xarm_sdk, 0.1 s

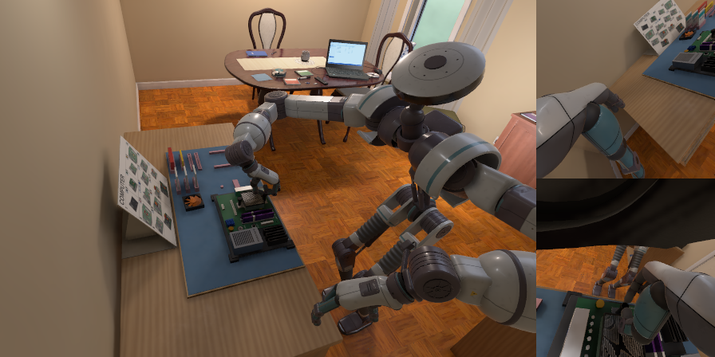R 542 -205 88, 0 0 -100, -93 36 0, 3, tips 23 40 134, 27 72 136, 9 54 87. L 557 415 237, 0 1 -100, -94 34 1, 119, tips 22 14 152, 30 -130 154, 6 -130 154. Base. Camera 918 674 949, -31 -72 -63, -94 33 9
right.set_servo_cartesian([541.7, -205.3, 87.6, 180.0, -0.3, -111.1])
right.set_gripper_position(23)
right.move_thumb(22.7, 39.6, 133.9)
right.move_index(27.1, 72.3, 136.1)
right.move_middle(8.9, 54.1, 87.2)
left.set_servo_cartesian([557.1, 415.1, 236.8, 179.6, 0.3, -110.0])
left.set_gripper_position(850)
left.move_thumb(21.5, 13.7, 151.9)
left.move_index(29.9, -129.7, 153.6)
left.move_middle(5.8, -130.2, 154.5)
base.move(0.0, 0.0, 0.0)

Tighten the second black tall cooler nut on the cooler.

right.set_servo_cartesian([543.1, -205.4, 85.6, 180.0, -0.3, -121.6])
right.set_gripper_position(0)
right.move_thumb(27.7, 67.4, 118.8)
right.move_index(32.0, 49.0, 120.3)
right.move_middle(8.8, 54.2, 83.2)
left.set_servo_cartesian([557.4, 415.3, 236.6, 179.6, 0.3, -109.9])
base.move(-0.1, 0.1, 0.0)
